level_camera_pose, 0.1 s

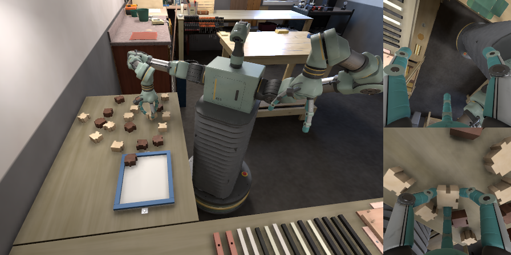R -209 655 897, 0 100 0, -41 0 91, 42, tips 0 -30 147, 27 18 147, -21 13 146. L 381 412 577, 0 100 0, -89 0 45, 142, tips 0 82 147, 71 -41 147, -71 -41 147. Base. Camera 703, 2 64 76, 100 -3 0
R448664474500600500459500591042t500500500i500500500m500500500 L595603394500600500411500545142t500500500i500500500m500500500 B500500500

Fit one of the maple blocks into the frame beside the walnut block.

R447656470500600500468500595027t500515495i484486493m511494495
